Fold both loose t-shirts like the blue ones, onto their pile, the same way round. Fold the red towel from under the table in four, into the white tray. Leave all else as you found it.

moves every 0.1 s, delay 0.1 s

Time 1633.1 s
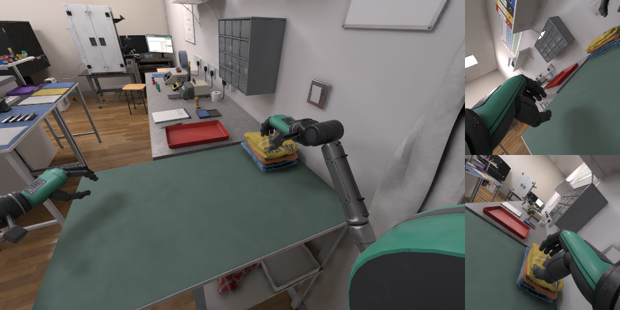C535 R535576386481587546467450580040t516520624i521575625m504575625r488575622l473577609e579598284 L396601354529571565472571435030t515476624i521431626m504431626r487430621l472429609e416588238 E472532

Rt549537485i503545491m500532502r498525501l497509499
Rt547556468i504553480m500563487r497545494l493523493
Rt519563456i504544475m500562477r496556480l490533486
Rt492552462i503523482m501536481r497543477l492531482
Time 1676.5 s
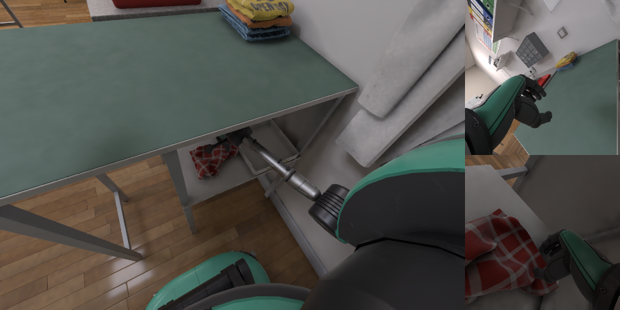C556 R511657370513599509450499586038t515520624i521573626m504574625r488574622l473576609e572593281 L427524297520585549467553422035t515478624i521428626m504428626r487427622l472426609e393564209 E472545

hold
R500499501
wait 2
R500500500
hold
Rt500501500i500498500r500495500l500496500
R500500499t500506499i500496499m500498500r500493500l500494500
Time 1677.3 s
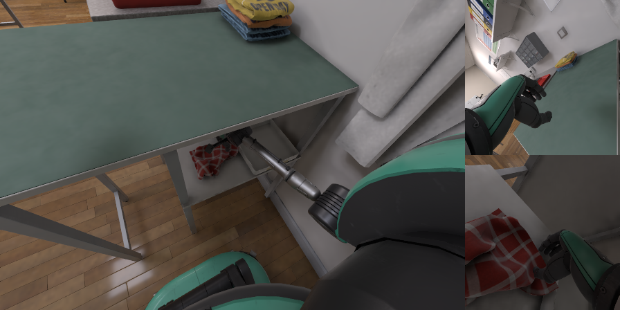C556 R511657370513599509450499586038t515520624i521573626m504574625r488574622l473576609e572593282 L427524297520585549467553422035t515478624i521428626m504428626r487427622l472426609e393564209 E472545

R501500498t501513497i500492498m500497499l500494500
R501499497t501520495i500489497m500494498
R501499498t501517496i500491498m500495499r500498500l500497500
R501500498t499494503i500502502m500497501r500500499l500500501
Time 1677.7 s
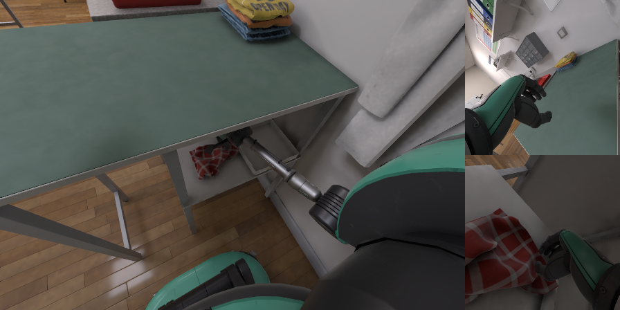C556 R511657369513599509450499586011t516539620i521562623m504568624r488567622l473569609e572593281 L427524297520585549467553422035t515478624i521428626m504428626r487427622l472426609e393564209 E472545

R501500498t499490504i500503502m500498501r500498500l500499500
R501500498t499491503i500505502m500502501r500498500l500498500
R501500498t501506499i500497500m500499500r500496500l500495500
Rt500501500i500499500m500498500r500498500l500498500
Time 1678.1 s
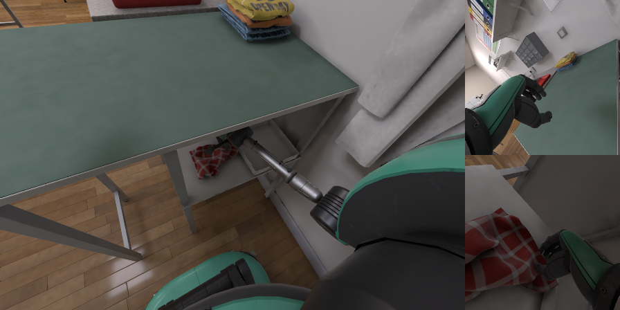C556 R512657369513599509450499586022t515530624i521566625m504568625r488565622l473567609e573594280 L427524297520585549467553422035t515478624i521428626m504428626r487427622l472426609e393564209 E472545

R500499498t500502500i500495500m500496500r500497500l500497500
R501499498t499499501m500496500
R501500498t500502501i500495500m500496500r500496500l500496500
R501500498m500496500
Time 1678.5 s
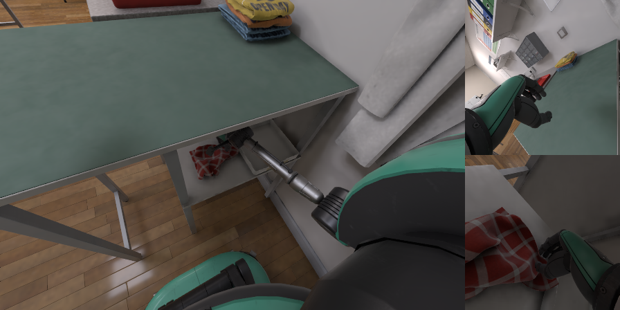C556 R512657368513599509450499586015t515533624i521561625m504563625r488562622l472564609e573594280 L427524297520585549467553422035t515478624i521428626m504428626r487427622l472426609e393564209 E472545

R500500498t500504500i500496500m500496500r500496500l500496500
R501500498m500496500
R501500498t500505500i500495500m500495500r500495500l500495500
R501500498t500505500i500494500m500495500r500495500l500495500
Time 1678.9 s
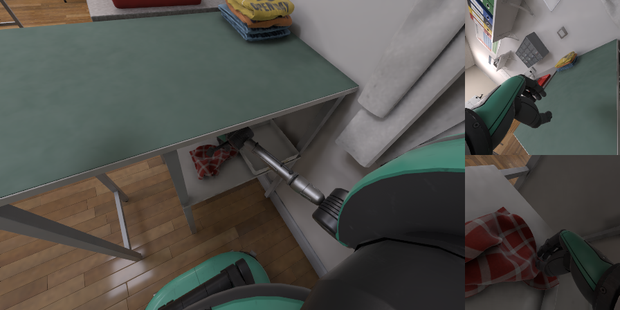C556 R512657367513599509450499586006t515536624i521557626m504558625r488557622l472559609e574594279 L427524297520585549467553422035t515478624i521428626m504428626r487427622l472426609e393564209 E472545

Rt500505500i500494500m500495500r500495500l500495500
Rt500506500i500493499m500495500r500495500l500494500
Rt500507499i500492498m500495500r500495500l500494500
R501501499t500508499i500496499m500495500r500495500
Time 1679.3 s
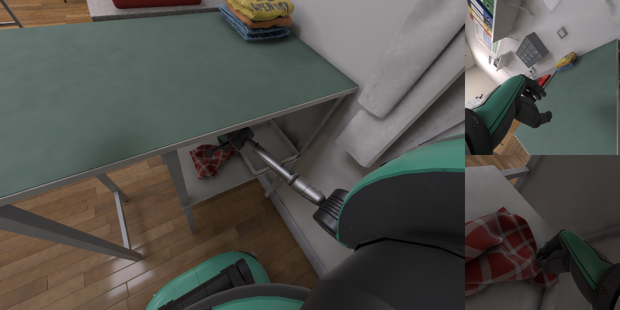C556 R512657367513599509450498586000t515540626i521553626m504551625r488550622l472551610e574594279 L427524297520585549467553422035t515478624i521428626m504428626r487427622l472426609e393564209 E472545

Rt500504499i500496499m500497500
Rt501515494i499489496m501497498
Rt502526489i498483493m501494496
Rt503532485i497480491m501492495
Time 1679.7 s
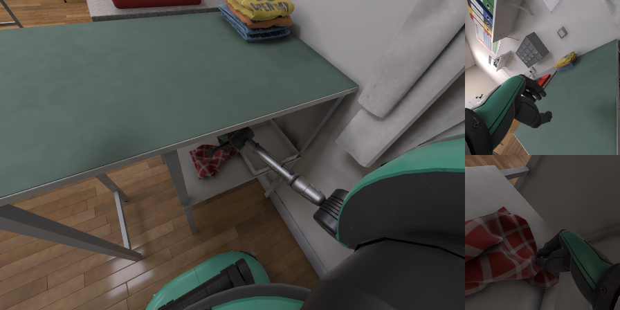C556 R513657367513599509450498586000t516541625i522552626m504550626r488547622l472549609e574594279 L427524297520585549467553422035t515478624i521428626m504428626r487427622l472426609e393564209 E472545

hold
hold
hold
R499498505498503503500
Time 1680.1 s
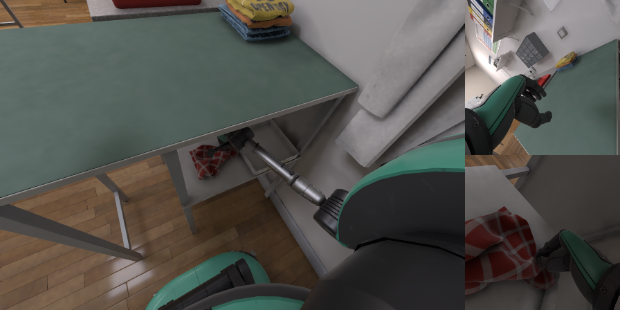C556 R513657367513599509450499586000t516544625i522552626m504549625r488547622l472549609e574594279 L427524297520585549467553422035t515478624i521428626m504428626r487427622l472426609e393564209 E472545

R497496509495505506500t502524489i497484493m500495497r500501500l500501500
R496497509t501507496i499497498m500503499r500507500l499506500
R496498507499501501500t500489500i499510500m500513501r500514500l500514500
Rt500480500i499516500m500518501r500517500l500519501
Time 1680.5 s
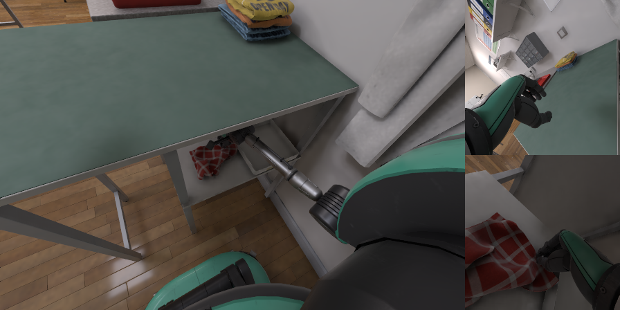C556 R511656369508600504453500588000t515544624i522553626m504551624r488551622l472552609e572593281 L427524297520585549467553422035t515478624i521428626m504428626r487427622l472426609e393564208 E472545

Rt500470500i498521499m500523500r500522500l501520500
R500503500t499480500i499517499m500514500l501512500
R500506500t499491500i500508499m500508500l501509499
R500507500t500500501
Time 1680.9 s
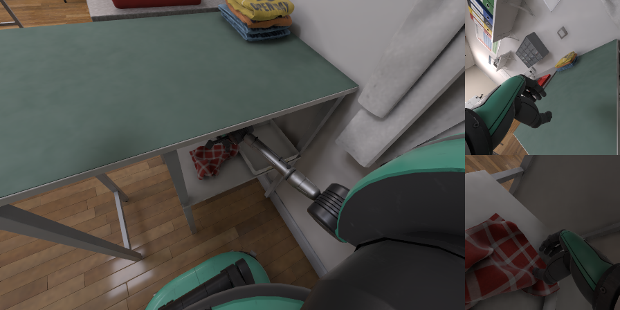C556 R511657370508600504454500589042t515517624i521575625m504574625r487574622l472574610e571593282 L427524297520585549467553422035t515478624i521428626m504428626r487427622l472426609e393564209 E472545

R501507500t500502500r500501500
R501507499i500501501
hold
Rt501503500i500502501
Rt501504500
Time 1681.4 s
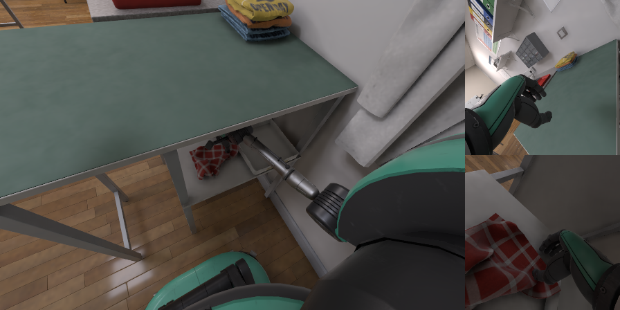C556 R510658371507600505454499589044t514515624i521573625m504575625r487576622l473577609e570593282 L427524297520585549467553422035t515478624i521428626m504428626r487427622l472426609e393564209 E472545

Rt501505500i501500501m500498500r500498500l500498500
R502506498t501506499i500499500m500499500r500494500l500494500
R502504497t501513498i500495499m500498499
R503504496t502521496i500489498m500495499r500495500l500496500
Rt501518496i500488498l500498500
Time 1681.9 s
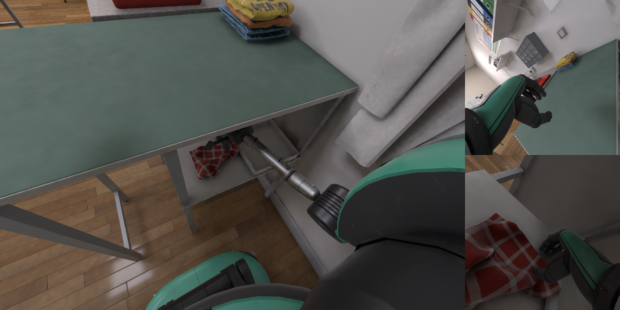C556 R511658370507600505454499589029t516528623i521573625m504572624r487570622l473572609e571594281 L427524297520585549467553422035t515478624i521428626m504428626r487427622l472426609e393564209 E472545

R503504496t501516495i500486497m500494499r500497500l500497500
R503503496t500507499i500491499m500495500r500496500l500495500
Rt500500501i500495500r500495500l500495500
R502502497t500500501i500496500m500496500r500495500l500495500
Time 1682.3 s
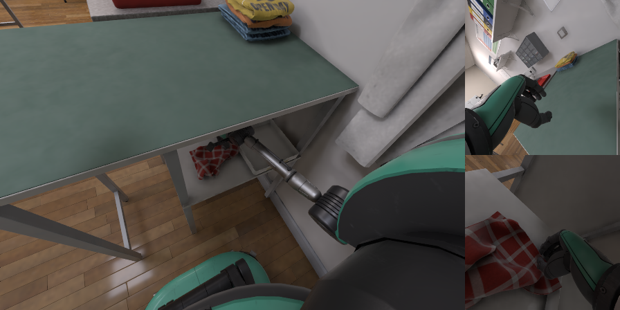C556 R511658369508600505454499589007t516542619i521561623m504566624r487566622l472568609e572594281 L427524297520585549467553422035t515478624i521428626m504428626r487427622l472426609e393564209 E472545

R503503496t500503500i500495499m500496500r500495500l500496500
R503503496t500502500i500495499l500496500
R502503496m500498500r500497500l500497500
R502502496i500496500m500498500r500497500l500497500
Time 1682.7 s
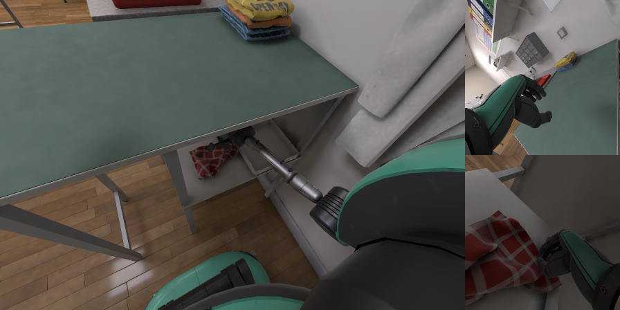C556 R512658368508600505454499589003t516543620i521559623m504562624r488560622l472562609e572594280 L427524297520585549467553422035t515478624i521428626m504428626r487427622l472426609e393564209 E472545

Rm500498500
R502503497t500503499i500494499m500497500l500498500
R503503496t501506498i500493498m500497499r500498500l500498500
R503503496t501509497i500491497m500496499
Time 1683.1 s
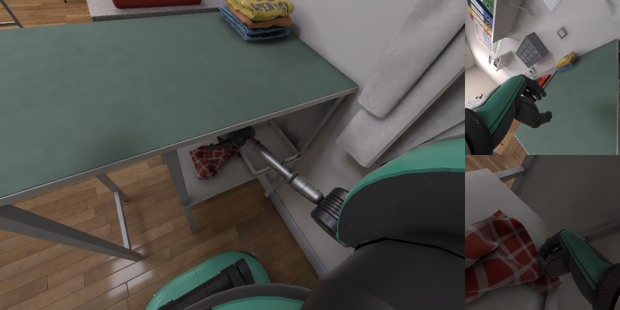C556 R512658368508600505454499589000t516543620i521557624m504559624r488557622l472559609e573594279 L427524297520585549467553422035t515478624i521428626m504428626r487427622l472426609e393564209 E472545

R502503496t501511496i500490497r500498500l500498500
R502503496t501513494i499489496m500496499
R502503496t501515494i499487496m500496499r500498500l500498500
R502503496i499486495
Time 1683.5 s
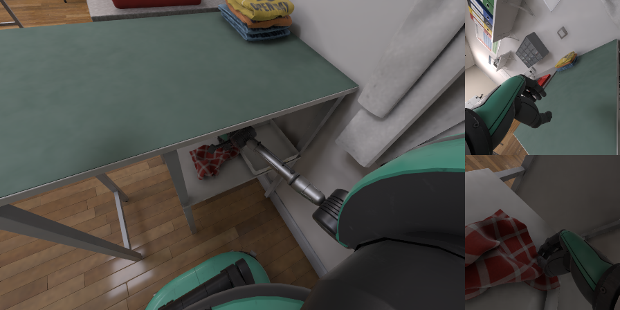C556 R513658367508600505454499589000t516545620i521558625m504556623r488556622l472557609e574594279 L427524297520585549467553422035t515478624i521428626m504428626r487427622l472426609e393564209 E472545

R503504496t502515493m500496499r500498500l500498500
R502504496t502516493i499484495r500498500l500498500
R502504496i499484494
Ri499483494m501495499r500498500l501498500
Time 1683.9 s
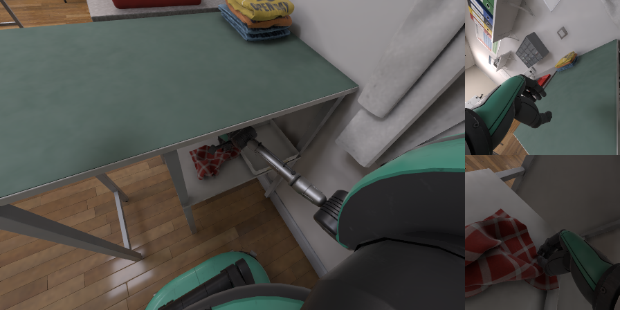C556 R513658366507600505454499589000t516546621i521558626m504555623r487553622l472555609e574594278 L427524297520585549467553422035t515478624i521428626m504428626r487427622l472426609e393564209 E472545

Rt502517492i498482493r500498500
Rm501494498l500498500
hold
Rr500499500
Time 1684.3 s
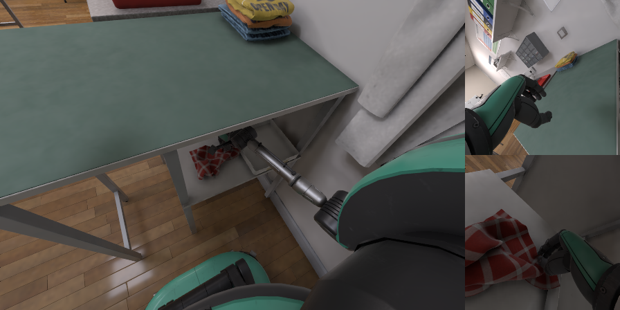C556 R513658366507600505454499589000t515546621i520558626m505554624r487551622l472553609e575594278 L427524297520585549467553422035t515478624i521428626m504428626r487427622l472426609e393564209 E472545

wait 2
R502500498499500500500
R501496498500500501500
R500493499i500482493
R499491499501500501500t503518492
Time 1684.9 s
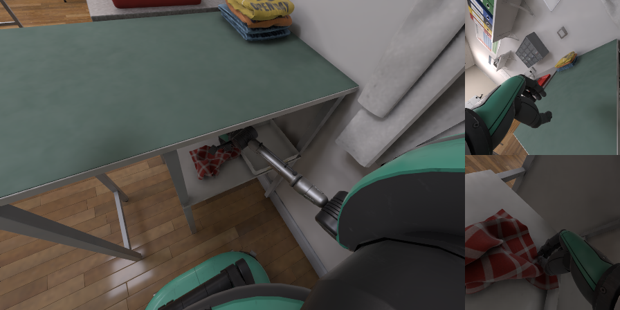C556 R513657365506600505454499589000t515546621i520558626m505554624r487550622l472552609e575594277 L427524297520585549467553422035t515478624i521428626m504428626r487427622l472426609e393564208 E472545

R498490499501500501500
R499490499501500501500
R499487497501500502500t503518491i500481493m500494497r500499500l500499500
R499485493501499503500
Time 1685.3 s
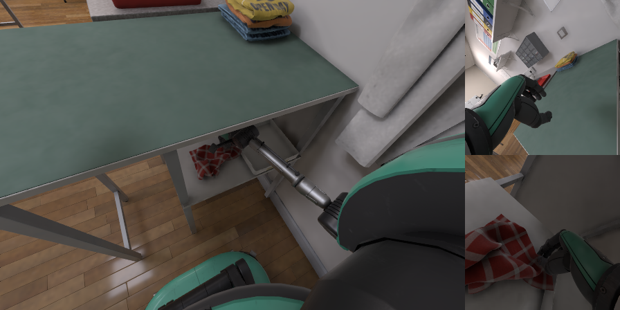C556 R512653365505600506454497589000t515546621i520558626m505555624r487550622l472552609e577594277 L427523297520585549467553422035t515478624i521428626m504428626r487427622l472426609e393564209 E472545

R499485491501498503500m500493497
R499485491501498503500
R499484492500498503500
R499484492500498503500t503519491i497483493
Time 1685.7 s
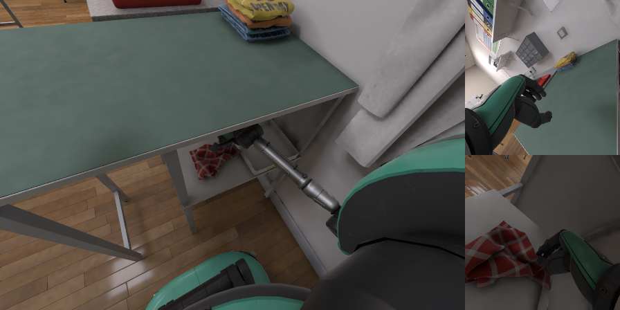C556 R512646362500600508452493587000t515546621i523556626m504554625r487549622l472552609e581593274 L427524297520585549467553422035t515478624i521428626m504428626r487427622l472426609e393564209 E472545

R499485492501498503500
R499486492501498503500l501499500
R499491495m500493497r500499500
hold
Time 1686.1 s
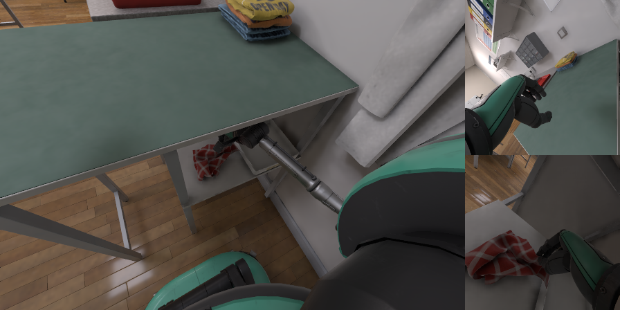C556 R511639358495599509450490586000t514547621i521556626m504554625r487549622l472551609e585592272 L427524297520585549467553422035t515478624i521428626m504428626r487427622l472426609e393564209 E472545

Ri498482493
hold
Ri499481492
Rm501492497
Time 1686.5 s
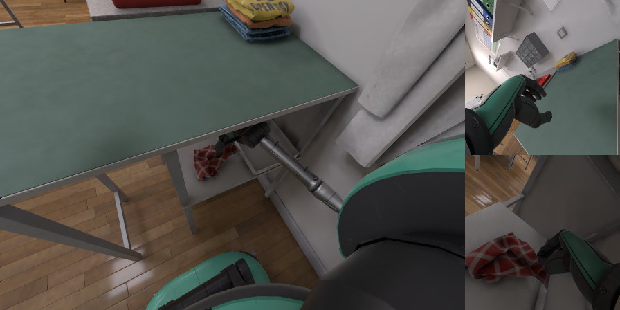C556 R511639358495599509450490586000t513546622i519557626m503554625r487548622l473551609e585592272 L427524297520585549467553422035t515478624i521428626m504428626r487427622l472426609e393564209 E472545

Rt505520490
hold
Rl500499500
Rr500499500
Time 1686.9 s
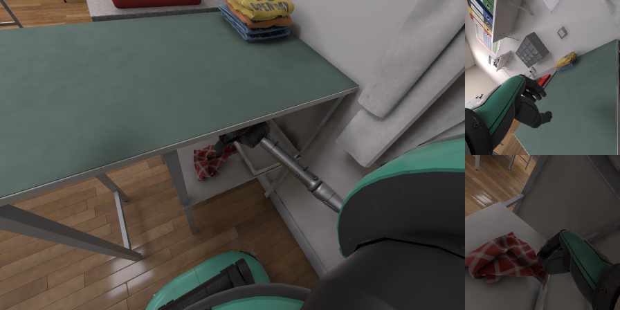C556 R511639358495599509450490586000t513546622i519557626m504554625r487548622l473551609e585592272 L427524297520585549467553422035t515478624i521428626m504428626r487427622l472426609e393564209 E472545

hold
hold
R500498499500500501500
R501493493502500502500
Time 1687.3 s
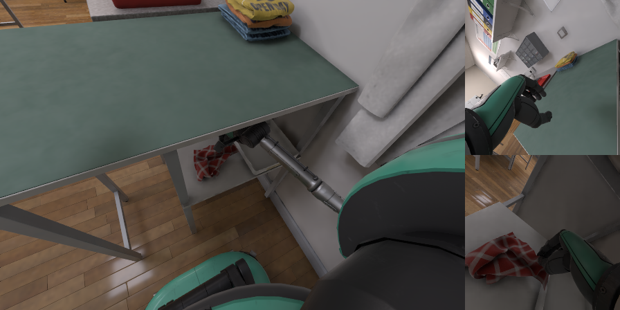C556 R511639358495599509450490586000t513546622i519557626m504554625r487548622l473550609e585592272 L427524297520585549467553422035t515478624i521428626m504428626r487427622l472426609e393564209 E472545

R503488487504500502500
R504486485504499502500
R503486485504499502500
R503486485504499502500
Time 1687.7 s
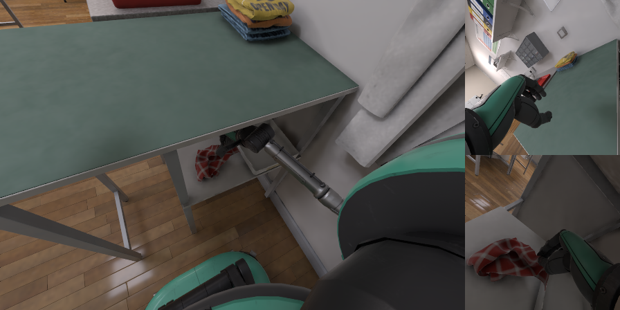C556 R512634354492599513450484585000t513546622i519557626m504554625r487548622l473550609e589591267 L427524297520585549467553422035t515478624i521428626m504428626r487427622l472426609e393564209 E472545

R503486485503499502500
R503486485503500502500
R503487484504500503500
R504489484504500503500
